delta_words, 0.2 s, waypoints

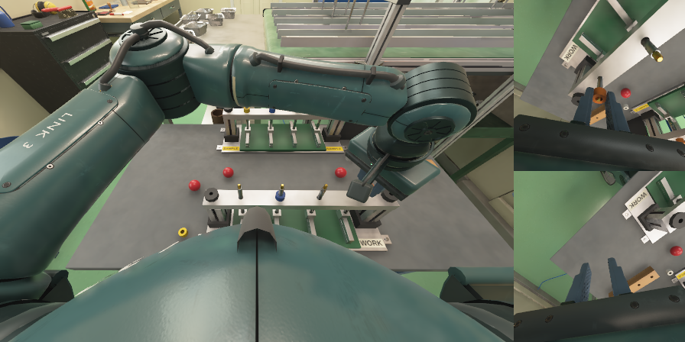R 458 245 134, 0 100 0, -87 0 48, 28. L 230 295 195, 27 95 15, -49 0 87, 20. Base. Head 0 52. Camera 476, 0 78 62, 100 0 0

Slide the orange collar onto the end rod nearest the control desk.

R right 0 tipaway 0 L down 6 tipaway 1 tipright 2 close 20 B500500500
